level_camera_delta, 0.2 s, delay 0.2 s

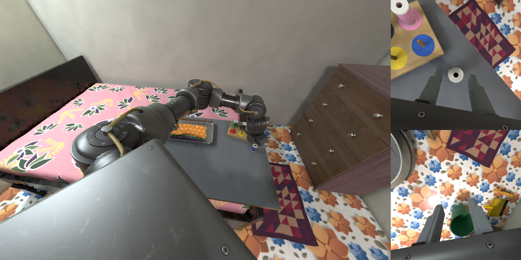R 515 499 -73, 11 99 6, 88 -12 46, 40. L 342 583 450, 37 91 19, 46 0 -89, 40. Base. Head 50 47. Camera 1397, 0 73 68, 100 0 0

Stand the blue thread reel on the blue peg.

R500500500 L501505496500500500500 B500500500
